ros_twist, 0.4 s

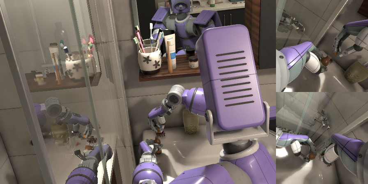R 657 -259 120, 2 -7 -100, 94 33 0, 8, tips 14 37 123, 21 56 123, 4 64 126, -12 56 122. L 657 -239 53, 12 -94 -33, -99 -10 -6, 25, tips 16 -25 124, 21 -66 125, 4 -65 125, -13 -61 121. Camera -292 635 938, 69 -58 -42, -68 -72 -12

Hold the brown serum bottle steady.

right_twist: {linear: {x: -0.009, y: 0.036, z: -0.007}, angular: {x: 0.00, y: 0.00, z: 0.23}}
right_gripper: {position: 0.000}
right_thumb: {thumb_x: 0.000, thumb_y: -0.006, thumb_z: 0.005}
right_index: {index_x: 0.002, index_y: 0.008, index_z: 0.004}
right_middle: {middle_x: 0.002, middle_y: 0.000, middle_z: 0.003}
right_ring: {ring_x: 0.000, ring_y: 0.000, ring_z: 0.000}
left_twist: {linear: {x: 0.000, y: 0.000, z: 0.000}, angular: {x: 0.00, y: 0.00, z: 0.00}}
left_gripper: {position: 0.010}
left_thumb: {thumb_x: 0.000, thumb_y: 0.000, thumb_z: 0.000}
left_index: {index_x: 0.000, index_y: 0.000, index_z: 0.000}
left_middle: {middle_x: 0.000, middle_y: 0.000, middle_z: 0.000}
left_ring: {ring_x: 0.000, ring_y: 0.000, ring_z: 0.000}
